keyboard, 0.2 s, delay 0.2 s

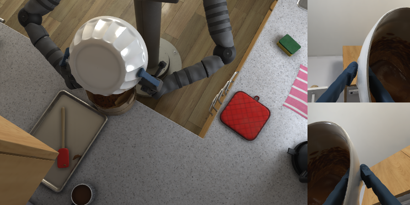R -296 888 426, 21 -98 5, -98 -20 8, 5. L -51 888 353, -27 -96 -6, -88 22 42, 6. Camera 2120, 0 97 26, 100 0 0

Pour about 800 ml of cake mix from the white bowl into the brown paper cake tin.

R> a1 r1 s2 i1 x5 L> a1 r1 s3 i1 x6
